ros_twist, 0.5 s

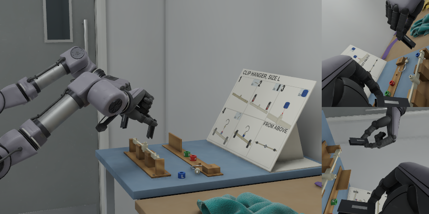R 694 -170 979, 81 -4 -59, 30 89 34, 5, tips 15 31 124, 21 59 125, 5 44 68, -12 41 60, -27 38 54. L 711 35 968, 32 -21 -92, -51 78 -36, 5, tips 15 -32 124, 22 -60 125, 5 -44 68, -12 -41 61, -27 -39 55. Base. Camera 18 -1393 1263, 49 85 -17, 87 -50 0

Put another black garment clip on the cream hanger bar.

right_twist: {linear: {x: 0.000, y: 0.000, z: 0.000}, angular: {x: 0.00, y: 0.00, z: 0.00}}
right_gripper: {position: 0.000}
right_thumb: {thumb_x: 0.000, thumb_y: 0.000, thumb_z: 0.000}
right_index: {index_x: 0.000, index_y: 0.000, index_z: 0.000}
right_middle: {middle_x: 0.000, middle_y: 0.000, middle_z: 0.000}
right_ring: {ring_x: 0.000, ring_y: 0.000, ring_z: 0.000}
right_little: {little_x: 0.000, little_y: 0.000, little_z: 0.000}
left_twist: {linear: {x: 0.000, y: 0.000, z: 0.000}, angular: {x: 0.00, y: 0.00, z: 0.00}}
left_gripper: {position: 0.000}
left_thumb: {thumb_x: 0.002, thumb_y: 0.000, thumb_z: 0.000}
left_index: {index_x: -0.002, index_y: 0.001, index_z: -0.001}
left_middle: {middle_x: 0.000, middle_y: 0.000, middle_z: 0.000}
left_ring: {ring_x: 0.000, ring_y: 0.000, ring_z: 0.000}
left_little: {little_x: 0.000, little_y: 0.000, little_z: 0.000}
cmd_vel: {linear: {x: 0.005, y: -0.002}, angular: {z: 0.005}}
